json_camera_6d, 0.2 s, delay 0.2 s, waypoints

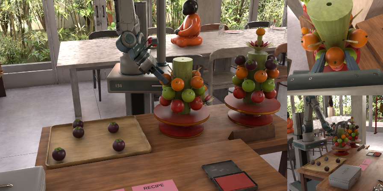R 91 -70 1155, 72 66 21, -6 37 -93, 48. Base. Camera 590, -2 -93 -37
{"arm": {"position": [0.091, -0.070, 1.155], "rotation": [0.688, -0.656, -0.311, -0.064, 0.372, -0.926], "gripper": 0.048}, "base": [0.000, 0.000, 0.000]}

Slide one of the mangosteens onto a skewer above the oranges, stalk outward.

{"arm": {"position": [0.087, -0.073, 1.154], "rotation": [0.688, -0.656, -0.311, -0.063, 0.372, -0.926], "gripper": 0.064}, "base": [0.000, 0.000, -0.001]}
